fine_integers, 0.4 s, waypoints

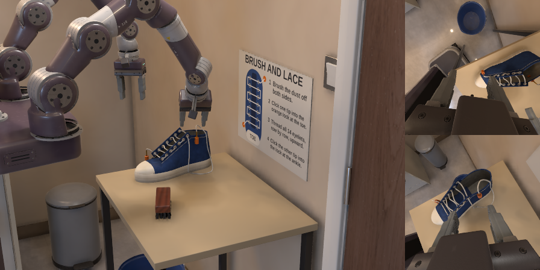R 528 -84 195, 19 49 -85, 90 -43 -5, 57. L 431 145 239, 2 -2 -100, 71 -70 3, 60. Base. Camera -353 -1557 782, 50 80 -35, 85 -53 -1
52766,-8373,19515,-23259,-14513,-6235,5707,43120,14486,23896,28699,12021,215,6000,0,0,0

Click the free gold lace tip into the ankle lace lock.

45440,-13386,22940,-27491,-12791,-1684,6008,43085,14943,24133,29125,11794,26,6000,14,19,0
